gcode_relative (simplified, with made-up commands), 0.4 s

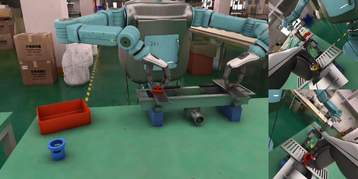R 452 -149 150, 1 5 -100, 18 98 5, 19, tips 15 30 124, 21 64 125, 4 64 125. L 510 163 139, -1 -5 -100, 18 98 -5, 18, tips 15 -29 125, 22 -62 126, 4 -62 125. Base. Camera 1185 -457 438, -90 26 -36, 28 96 -1

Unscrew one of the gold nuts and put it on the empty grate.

T1 G91 G1 X0.5 Y5.0 Z17.5 A0.0 B0.0 C-0.5 S27.8
T1 M100 (thumb) 0.2 -5.9 0.0
T1 M100 (index) 0.7 5.3 0.0
T1 M100 (middle) 0.0 5.9 0.0
T2 G91 G1 X0.1 Y0.0 Z-1.1 A0.0 B0.0 C0.0 S18.9
T2 M100 (thumb) -1.4 15.7 4.1
T2 M100 (index) 1.1 -12.5 4.1
T2 M100 (middle) -0.4 -5.1 1.9
